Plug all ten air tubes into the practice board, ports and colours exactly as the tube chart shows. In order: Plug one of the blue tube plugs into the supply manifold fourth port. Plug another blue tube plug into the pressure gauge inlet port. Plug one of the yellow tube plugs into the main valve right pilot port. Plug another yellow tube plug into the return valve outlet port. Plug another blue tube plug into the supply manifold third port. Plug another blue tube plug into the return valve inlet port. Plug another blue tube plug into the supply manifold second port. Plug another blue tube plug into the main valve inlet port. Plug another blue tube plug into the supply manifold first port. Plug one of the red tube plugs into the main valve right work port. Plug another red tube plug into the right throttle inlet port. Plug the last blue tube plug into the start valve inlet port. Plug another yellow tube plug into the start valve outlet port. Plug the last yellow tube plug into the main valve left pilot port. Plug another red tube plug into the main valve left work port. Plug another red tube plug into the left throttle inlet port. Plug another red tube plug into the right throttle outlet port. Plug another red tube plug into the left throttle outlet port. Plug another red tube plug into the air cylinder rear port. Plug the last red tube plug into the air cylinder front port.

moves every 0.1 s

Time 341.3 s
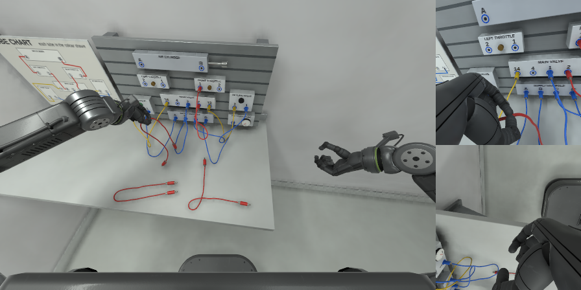C551 R578603326426515565502598480015t514520591i514558592m505537562r491534555l482533550e627578229 L445595354545587520538501408000t515469591i516457592m505463552r491464547l482465543e381562268 E500552

L502475494500502500500
L502475490500504500500
L502478485500507500500
L503482480500509500500
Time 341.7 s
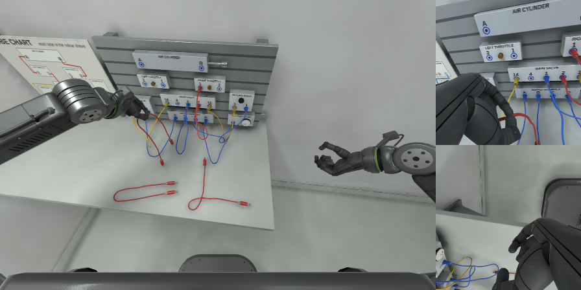C551 R578603326426515565502598480015t514520591i514558592m505537562r491534555l482533550e626578228 L446588351545587518535501406000t515469591i516457592m505463552r491464547l482465543e380559267 E500552

L504487477500510500500
L505492475500510500500
L506497474500510500500
L507500475500510499500
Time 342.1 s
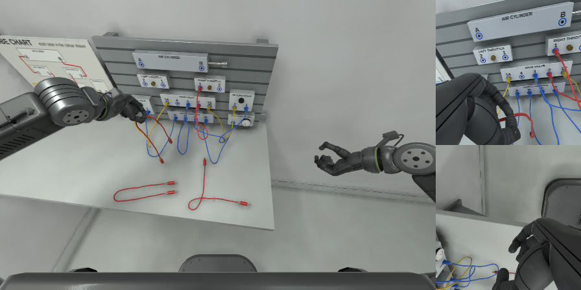C551 R578603326426515565502598480015t514520591i514558592m505537562r491534555l482533550e627578229 L448585344547587513525501403000t515469591i516457592m505463552r491464547l482465543e378557262 E500552

L505501481499508499500
hold
L501500495
hold
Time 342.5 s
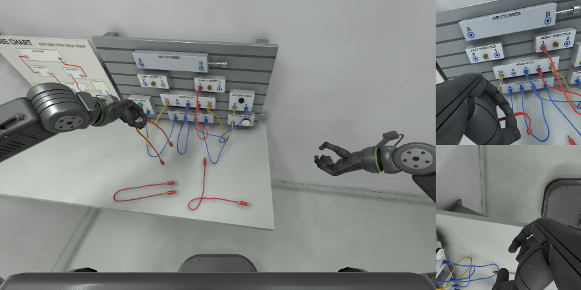C551 R578603326426515565502598480015t514520591i514558592m505537562r491534555l482533550e627578229 L449585339548587509518500402000t515469591i516457592m505463552r491464547l482465543e377556259 E500552

hold
hold
hold
hold
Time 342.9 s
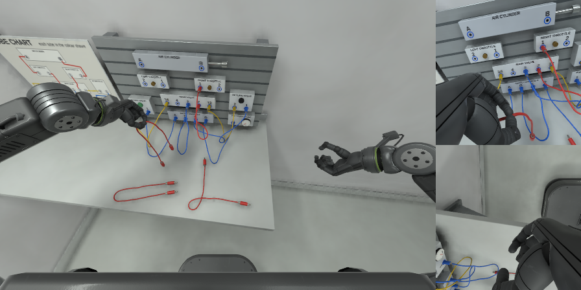C551 R578603326426515565502598480015t514520591i514558592m505537562r491534555l482533550e627578229 L449585339548587509518500402000t515469591i516457592m505463552r491464547l482465543e377556259 E500552

hold
hold
hold
hold
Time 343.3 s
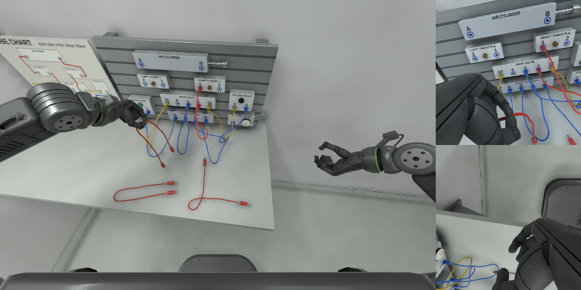C551 R578603326426515565502598480015t514520591i514558592m505537562r491534555l482533550e627578229 L449585339548587509518500402000t515469591i516457592m505463552r491464547l482465543e377556259 E500552

hold
hold
hold
hold
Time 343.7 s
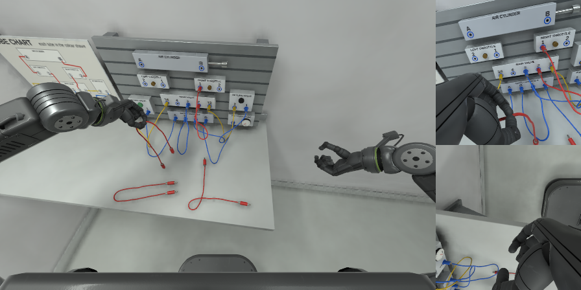C551 R578603326426515565502598480015t514520591i514558592m505537562r491534555l482533550e627578229 L449585339548587509518500402000t515469591i516457592m505463552r491464547l482465543e377556259 E500552

hold
hold
hold
hold
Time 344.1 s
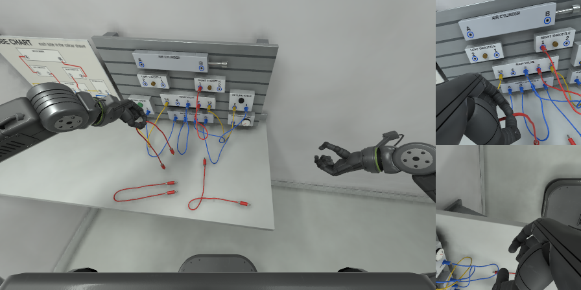C551 R578603326426515565502598480015t514520591i514558592m505537562r491534555l482533550e627578229 L449585339548587509518500402000t515469591i516457592m505463552r491464547l482465543e377556259 E500552

hold
hold
hold
L510499496501503500500
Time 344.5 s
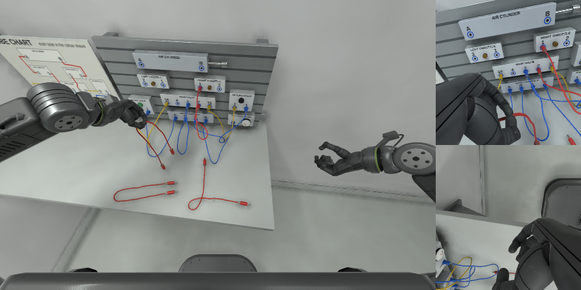C551 R578603326426515565502598480015t514520591i514558592m505537562r491534555l482533550e627578229 L449585339548587509518500402000t515469591i516457592m505463552r491464547l482465543e377556259 E500552

L521499493501506500500e504500511
L533499489500510500500
L540499487500512500500
L547499485500514500500
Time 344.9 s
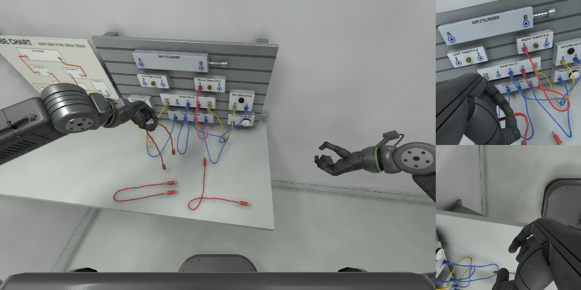C551 R578602326426515565502598480015t514520591i514558592m505537562r491534555l482533550e627578229 L459585336549587504508501400000t515469591i516457592m505463552r491464547l482465543e379557264 E500552

L552499484500516500500
L555499484500517500500
L556499484500517500500
L556500485500517500500
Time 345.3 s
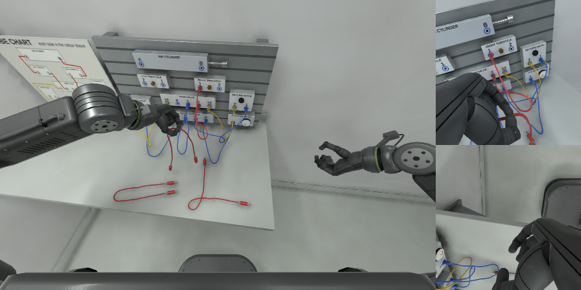C551 R578602326426515565502598480015t514520591i514558592m505537562r491534555l482533550e627578229 L477585331548587495489501401000t515469591i516457592m505463552r491464547l482465543e384560275 E500552

L557500485500517499500e530507539
L557499485500517499500
L557498485500516499500
L556498484500516500500
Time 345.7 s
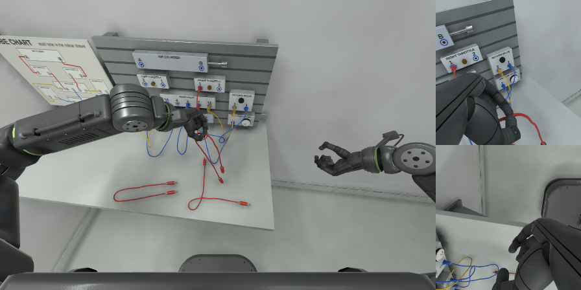C551 R578603326426515565502598480015t514520591i514558592m505537562r491534555l482533550e626578229 L496585326547587486471500404000t515469591i516457592m505463552r491464547l482465543e394562288 E500552

L556498483500514500500
L555498482501511500500
L553498482e544503530
L546499484e541502525
